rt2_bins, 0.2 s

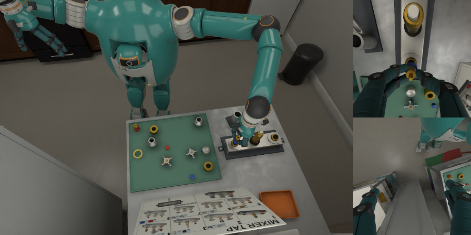R 289 -247 389, 0 0 -100, 0 100 0, 126, tips 0 -75 146, 12 74 147, -12 74 147. L 422 507 112, 0 -1 -100, 96 27 -1, 10, tips 0 14 145, 12 -14 147, -12 -13 146. Base. Camera 795 306 877, -50 -7 -86, -13 99 -1

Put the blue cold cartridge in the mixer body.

0 128 128 128 128 128 128 0 128 128 128 128 128 128 128 128 128 128 128 125 131 129 128 255 128 128 128 128 128 128 128 128 128 128 128 128
